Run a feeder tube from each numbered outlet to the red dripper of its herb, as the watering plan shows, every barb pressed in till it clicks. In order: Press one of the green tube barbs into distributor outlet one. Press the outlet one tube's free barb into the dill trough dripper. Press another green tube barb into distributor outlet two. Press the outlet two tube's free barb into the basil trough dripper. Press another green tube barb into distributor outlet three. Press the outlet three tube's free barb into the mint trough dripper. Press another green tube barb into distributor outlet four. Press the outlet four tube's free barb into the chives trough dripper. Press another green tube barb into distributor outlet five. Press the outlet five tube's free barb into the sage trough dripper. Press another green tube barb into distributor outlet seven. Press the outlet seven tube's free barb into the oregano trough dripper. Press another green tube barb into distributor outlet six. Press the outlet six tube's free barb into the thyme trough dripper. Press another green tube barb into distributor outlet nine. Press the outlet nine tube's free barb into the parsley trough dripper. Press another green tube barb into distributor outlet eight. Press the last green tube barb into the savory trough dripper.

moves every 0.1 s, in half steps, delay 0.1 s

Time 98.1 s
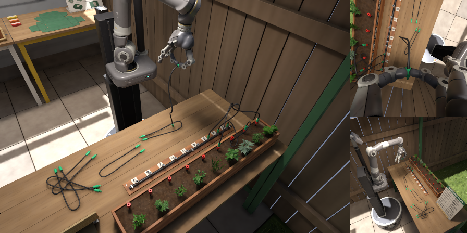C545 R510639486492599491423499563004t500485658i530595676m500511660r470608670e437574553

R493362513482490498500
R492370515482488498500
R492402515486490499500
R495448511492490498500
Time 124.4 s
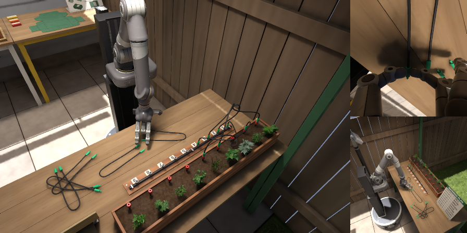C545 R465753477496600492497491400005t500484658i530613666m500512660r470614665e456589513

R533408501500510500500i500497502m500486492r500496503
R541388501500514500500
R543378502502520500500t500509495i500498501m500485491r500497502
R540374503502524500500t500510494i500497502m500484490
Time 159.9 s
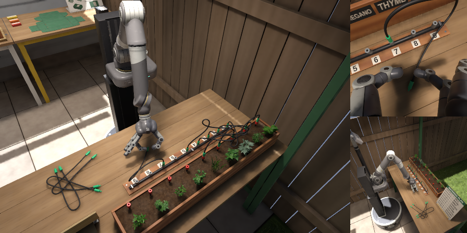C545 R473745432510590458402502483024t500475657i530623659m500522660r470625657e456594504

R464500496539508519500
R470502497537506519500
R476504496531506516500
R484508498520504511500
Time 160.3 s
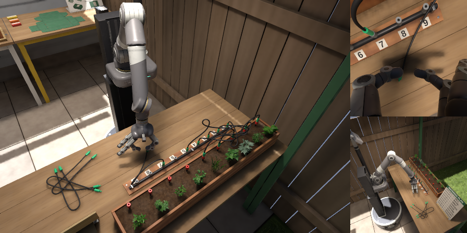C545 R466745432496598483401494487024t500475657i530623659m500522660r470625657e458597501

R492510498511502507500e506514485
R498508501e500508492
hold
hold
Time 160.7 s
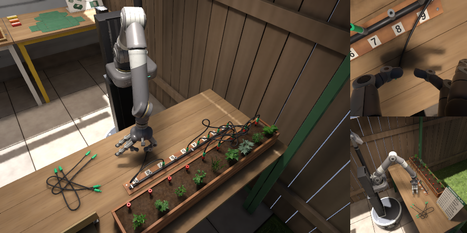C545 R464746432493599488401491488024t500475657i530623659m500522660r470625657e458599499

hold
hold
hold
R501494502
R506492508502502500500
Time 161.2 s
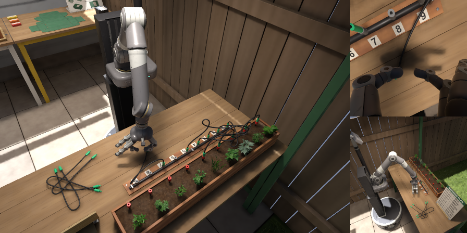C545 R464746432493599487401491488024t500475657i530623659m500522660r470625657e459599500

R518504527506512499500
R527518541511520498500
R527520541512520501500
R522518536512514503500
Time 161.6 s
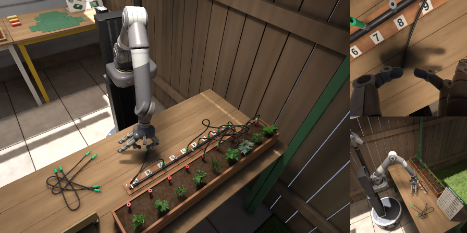C545 R469748438492600494400492497024t500475657i530623659m500522660r470625657e463600500

R513518522508508502500
R504518507
R500512502
hold
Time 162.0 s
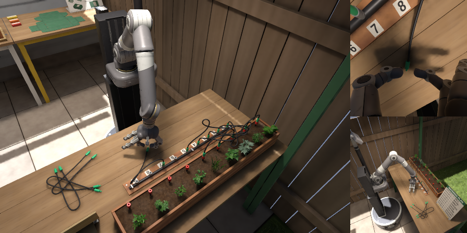C545 R471752442491600499400491503024t500475657i530623659m500522660r470625657e465602499

hold
hold
R498518500494510501500t500503500i500502498m500497500
R496536499490518500500t500503499i500501499m500495498r500498501
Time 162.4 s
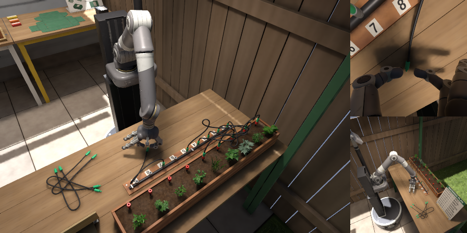C545 R471753442491600497401491506023t500476657i530623659m500522660r470625657e466603499

R498536501494512501500t500503500i500502498m500497500r500500499
R500528502t500503499i500501499m500495498r500498501
R500518500t500502501i500503497m500498501r500502499
R500510500t500503501m500496501
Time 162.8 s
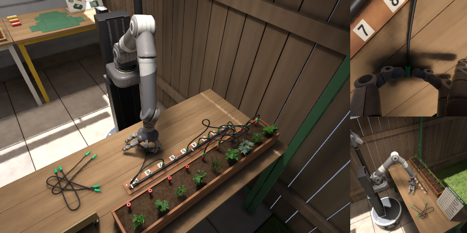C545 R471760442490599495401491511015t500479657i530621660m500517659r470624657e469606496

R500504500t500504501
Rt500504500m500496500
Rt500504500m500495500
Rt500504500m500495500
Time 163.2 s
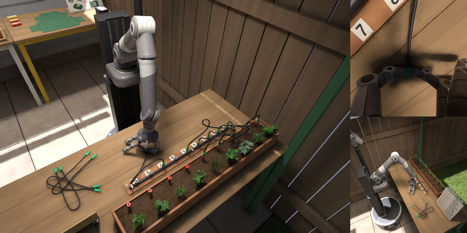C545 R471760442490599495401491511008t500482658i530621660m500513660r470625657e469607496

Rt500500499m500499499
Rt500506496i500501499m500489493r500498502
R500492500t500512491i500498502m500480486r500494505
R500484500t500516490i500494505m500476484r500490508
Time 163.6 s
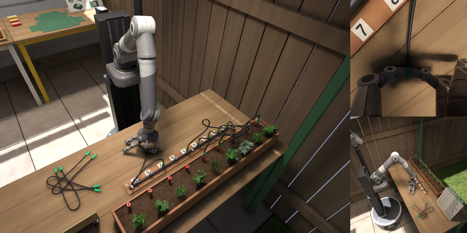C545 R471760442490599495401491511005t500484657i530620662m500512659r470623659e469606496

R500474500t500515491i500492506
R500468502t500516490i500492506m500475483r500492506
R500478500i500493505r500492505
R500492500t500516490i500494504r500492505
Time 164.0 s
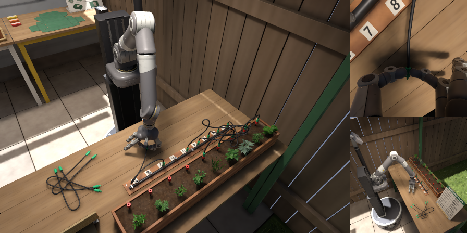C545 R471754443491599495401491511005t500484657i530611668m500512660r470612667e468603500

Ri500495503r500492505
Rm500474482r500492505
R500498500i500496502r500492505
R503484497495498497500i500496502r500493504
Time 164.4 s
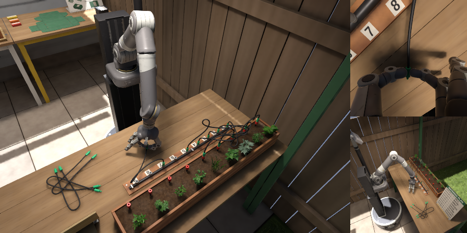C545 R471754443490599495401491511004t500484658i530606671m500512660r470602673e468603500

R508466492485492494500i500495503
R515456489472484489500i500495502
R526452486460478485500
R535448483455476483500
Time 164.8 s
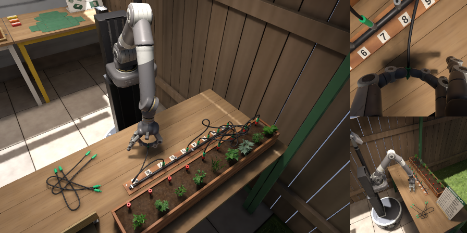C545 R475745439500597474400500501004t500484658i530599674m500512660r470598675e463594508

R544446486453478483500i500496502r500499500
R554442488451480482500
R562438488448480486500e527484550
R566436491447482490500i500498501r500497501e546494548
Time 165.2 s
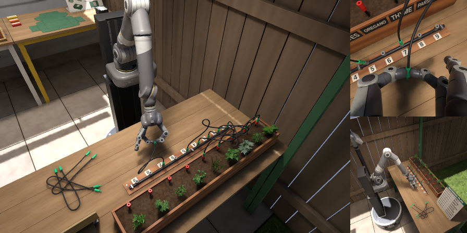C545 R486732435518580442402509482004t500484658i530596676m500512660r470597675e464588519

R569436494447484492500e553504539
R565438493444490493500e561516531
R562444490446496496500
R559450483453500499500
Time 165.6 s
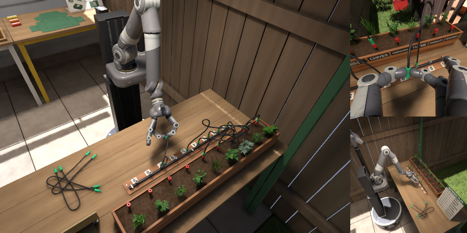C545 R501717433527551418404504471004t500484658i530595676m500512660r470595676e476591526

R556456470461502499500
R551474440470502497500
R547494414477500495500
R542510407479500493500
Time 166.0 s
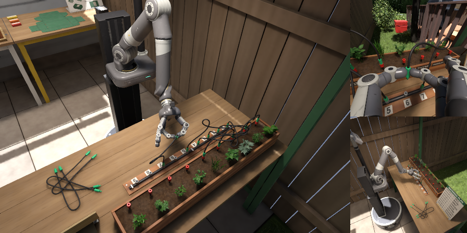C545 R513710421527530408404499471004t500484658i530595676m500512660r470595676e487599523

R538518414479500493500
R535526428481500494500
R529532439481500494500e547582458
R522532450483498494500e539578464
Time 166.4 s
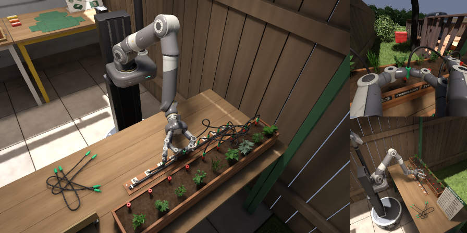C545 R521715404528515405404499472004t500484658i530595676m500512660r470595676e497616512

R517530461486500497500
R511522472492500498500
R506514483
R502506492
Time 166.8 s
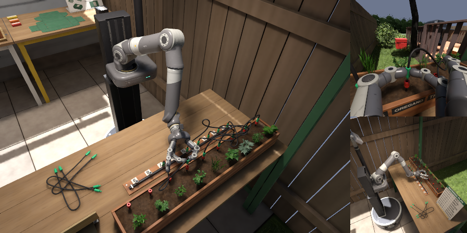C545 R523720397528508404404499471004t500484658i530595676m500512660r470595676e501626508

hold
hold
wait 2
R502508499499500498500
R503514497
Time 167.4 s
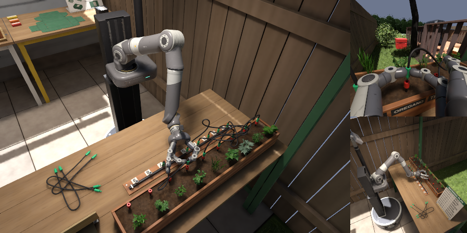C545 R523720397528508404404499471004t500484658i530595676m500512660r470595676e502627507

R503514497
R500510498
R500510500498498500500
R502512500
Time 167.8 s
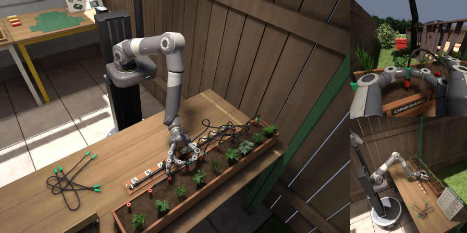C545 R524723397528507404404499472004t500484658i530595676m500512660r470595676e502630506

R500514502497500497500
R499516504495500497500
R500522502496500499500
R500526502498500500500
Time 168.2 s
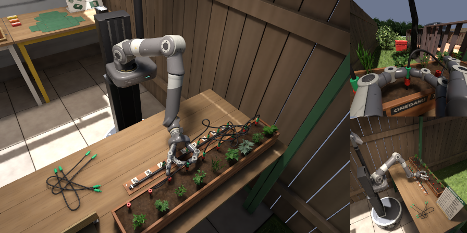C545 R524724397529503404404499471004t500484658i530595676m500512660r470595676e504633505

R500530502
R500534502
R500528502
hold
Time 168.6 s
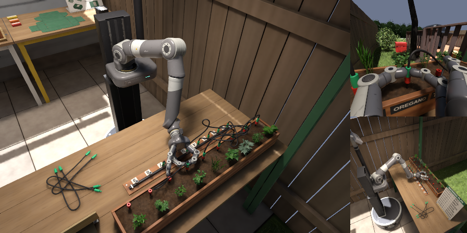C545 R524725397529501404404499471004t500484658i530595676m500512660r470595676e504635504

hold
hold
hold
R500516502
R500506502t500516490m500474482
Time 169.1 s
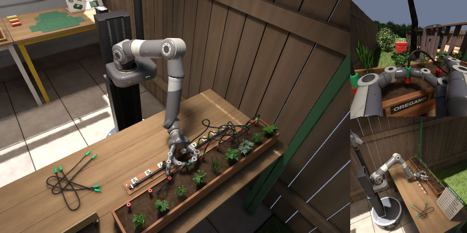C545 R524726397529502404404500471004t500484658i530595676m500512660r470595676e504635504

R500504502t500511493i500507496m500482488r500507497
Rt500500498i500517491m500497496r500517491
R500502500t500492500i500521487m500509499r500527483
Rt500491501i500519487m500511500r500523484
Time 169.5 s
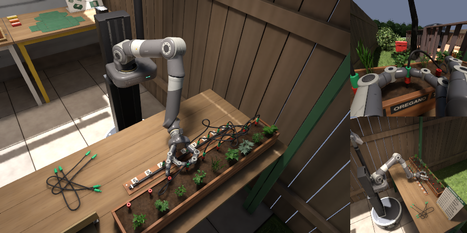C545 R524725397529502404404499471005t500484657i530606671m500512660r470606671e504634505

R499504504t500490501i500514489m500512501r500517486
R496502507t500495501i500510492m500506501r500512488
R494496515t500498500m500501500r500509491
R493490521m500499500r500509491
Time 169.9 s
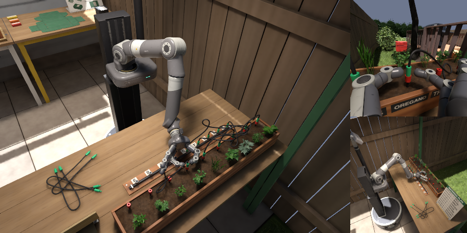C545 R524726398529503404404499471025t500475658i530623658m500523660r470624657e504633505

R490472524506500501500t500501500r500508491
R488454526512500503500r500504495
R484442535518502504500
R479440544525502506500r500502498e455392559
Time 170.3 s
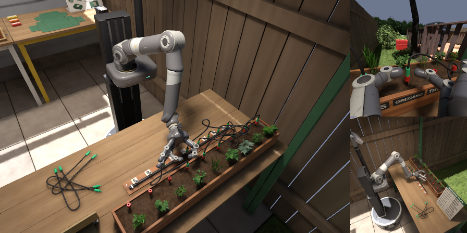C545 R521718404529509405404499471024t500476658i530624657m500522660r470628653e499619511

R474446560529502509500r500501500e448388574
R466456574533500510500r500499501e431392574
R460470583537500511500r500497503
R455482588538500513500
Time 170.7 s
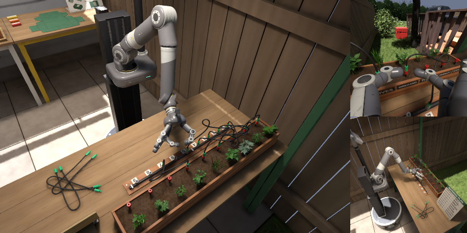C545 R515708418527532409404500471024t500476658i530624657m500522660r470627654e484595527

R449498570533500510500r500498502
R437512541526500504500
R417528513528504502500
R398538499534506504500
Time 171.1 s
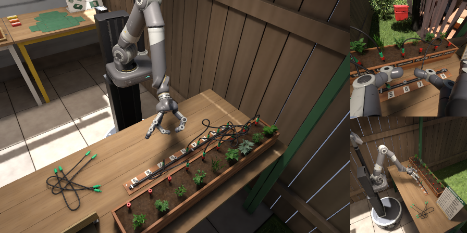C545 R502709432525553419404501471024t500476658i530624657m500522660r470625656e468585532

R387540492536510504500
R383542489536518502500
R390540489533522501500
R402536489529522501500
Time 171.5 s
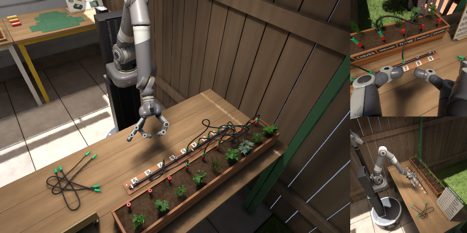C545 R477719431516573433402506483024t500476658i530624657m500522660r470625657e456583525

R408534491526520502500
R412532492526520502500
R415530493524520502500
R415530493522520501500
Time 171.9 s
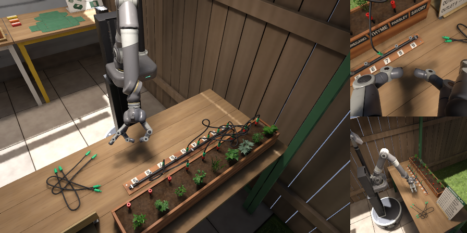C545 R456727429506585447400507500024t500476658i530624657m500522660r470625657e446585517

R411532494525520500500
R405532492527522500500
R397534492531524501500
R388540494535528500500
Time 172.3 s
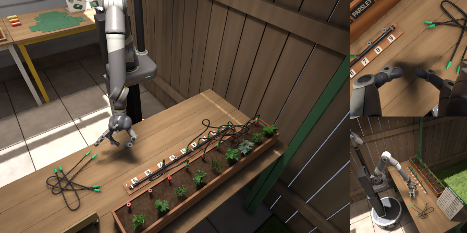C545 R435734428498593464402505518024t500476658i530624657m500522660r470625657e434589507

R382542495539534499500
R382544497541538499500
R391544499537536498500
R409546503529530499500
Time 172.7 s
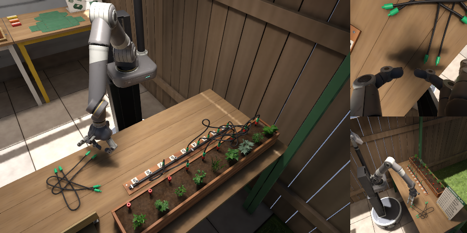C545 R409744428494600495410497544024t500476658i530624657m500522660r470625657e424601492

R435540505518520500500
R469528503508508502500
R489514502
hold
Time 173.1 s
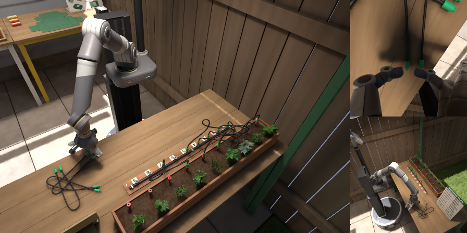C545 R397752429495600508416492554024t500476658i530624657m500522660r470625657e420608486

hold
hold
R504520501495498503500t500503500m500497500
R503538503493494504500t500503499i500499501m500496498r500499501
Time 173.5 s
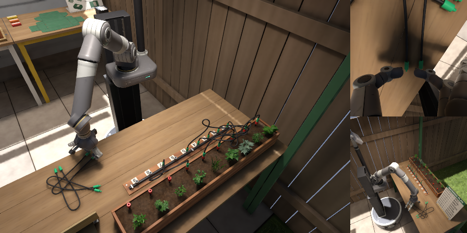C545 R397753429494600506416491554023t500476658i530624657m500522660r470625657e421609485

R503538503495496503500t500503500i500501500m500497500
R502526500t500503499i500498502m500495498r500498501
R500516500t500502500i500500499m500498501r500500499
R500510500t500503500m500496501r500501499
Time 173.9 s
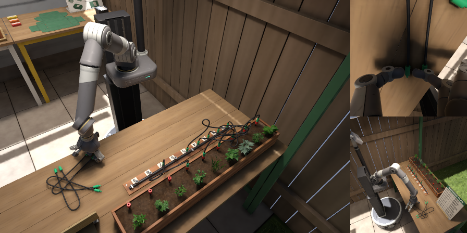C545 R398760429492600504415491552015t500479657i530622659m500517659r470623658e421612483

Rt500503501
Rt500504500m500496500
R500500500t500504500m500495500
Rt500504500m500495500
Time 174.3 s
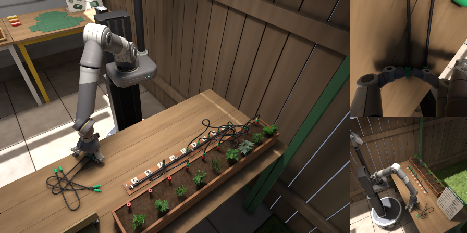C545 R398761429492600504415491552008t500483658i530619662m500514660r470625657e421612482

Rt500504500m500499500
R500498500t500502498i500504496m500496497r500498502
R500492500i500503498r500496504
R500484500t500502498i500502498m500493497
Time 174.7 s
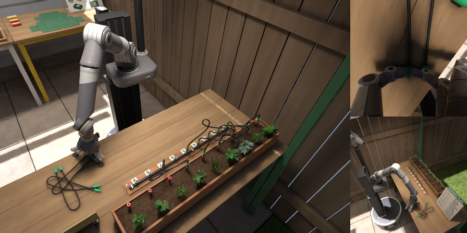C545 R398760429492600504415491552006t500484658i530619662m500513660r470624658e421612483

R500474500t500503498i500502498
R502468500t500504498i500499500m500493497r500498502
R502478500i500495503m500492496
Rt500505498i500494504r500498502
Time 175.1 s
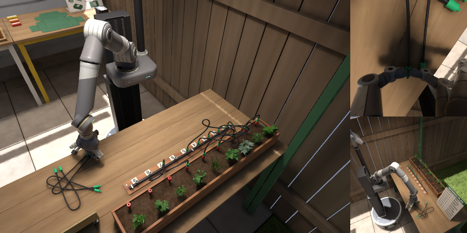C545 R398754429492600503415492552005t500484658i530619662m500512660r470620661e422608485

Ri500495504m500491495
Rt500506497m500490495r500498501
Ri500497503m500489494
Rt500507496i500497502r500498502
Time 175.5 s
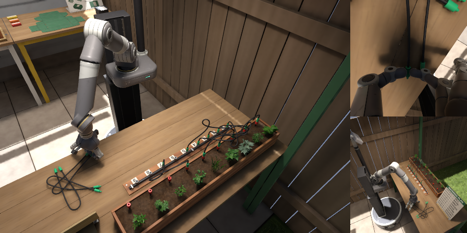C545 R398754429492600504415491552005t500484658i530614665m500512660r470617663e422608485

Rt500508496i500497502m500488493r500494504
hold
Rt500509495i500498501m500486492r500496503
R499484498i500497502r500496502
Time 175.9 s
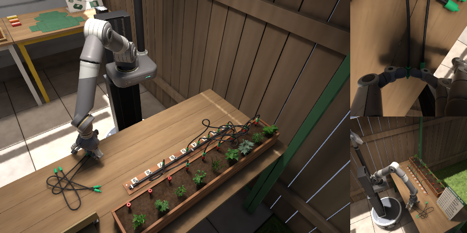C545 R398754429492600504415491552005t500484658i530611667m500512660r470612667e422608485

R499454494m500485491r500496502
R500420490t500510494i500497502m500484490r500496502
R500392490r500497502
R501376488t500511494i500498501m500483490
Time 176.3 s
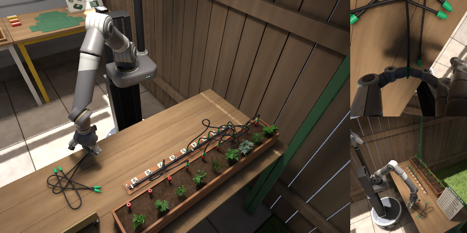C545 R398738427492600503415492552005t500484658i530608670m500512660r470608669e424600493

R501370486t500511493i500498501m500482489r500497502e506452555
R503368486t500512493i500497502e504458552
R505366489m500481488r500498501e507464549
R507366489502498500500t500513492i500497502m500480487r500498501e508470545
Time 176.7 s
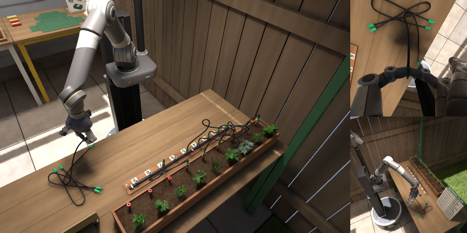C545 R398709424492600503415492552005t500484658i530605671m500512660r470605671e426590505

R507366487m500479487r500497502
R509368490
R509370490t500514491i500497501m500478485r500497502
R514370495500500500500
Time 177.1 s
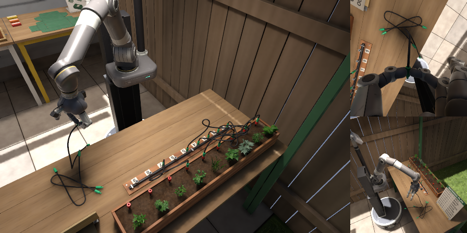C545 R400679422492600503415491552005t500484658i530603673m500512660r470602673e428585513

R524372502498498501500t500515490i500497501m500477484r500497501
R535372510497498503500
R541372516495498503500t500516490i500498501m500476483r500497501
R547376519493498503500
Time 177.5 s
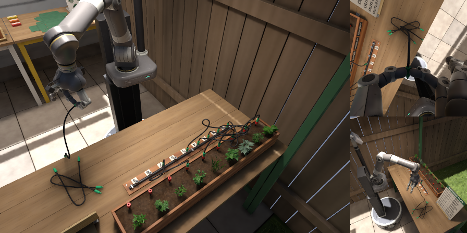C545 R407650424490599499414492551005t500484658i530600674m500512660r470599674e431581522

R552380524493498504500t500517489i500497502m500474482r500498501
R557382530493498504500
R563384531493498504500i500497502m500474481r500497502
R568390536493498504500
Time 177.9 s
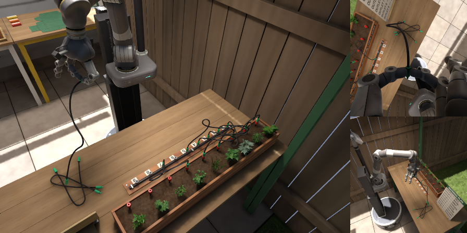C545 R419624430487599492414493550005t500484659i530597675m500512660r470597675e433578532

R574398542493496504500
R575416546493496503500
R573444548494498501500
R571482547499498498500
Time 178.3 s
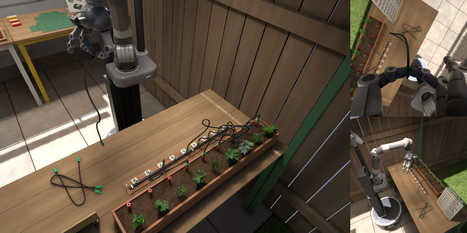C545 R435605440485598485413494549005t500484659i530596676m500512660r470595676e435576541

R568526551501498494500
R566564550504500491500
R562590551505500489500
R557604548505498487500
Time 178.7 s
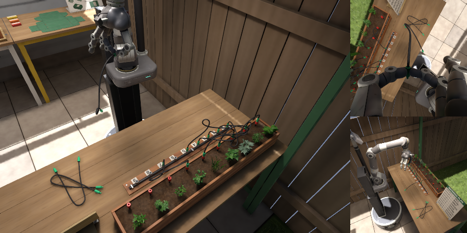C545 R450618451491599487412498548005t500484659i530596676m500512660r470595676e433574553

R551612545505498487500
R548614540503498486500
R543618537503498486500
R537620535501500486500
